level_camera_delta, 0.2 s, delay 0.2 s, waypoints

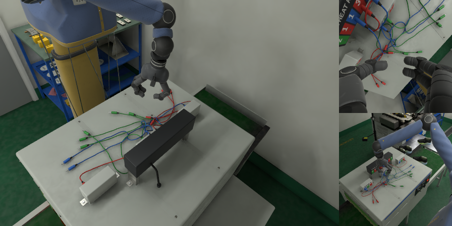R -26 703 729, -16 99 3, -97 -17 16, 36, tips 0 -30 159, 15 28 160, -15 28 160. Base. Camera 887, 7 74 67, 100 -9 0

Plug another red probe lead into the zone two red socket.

R505522508500454498501t500499500i500500500m500500500 B500500501
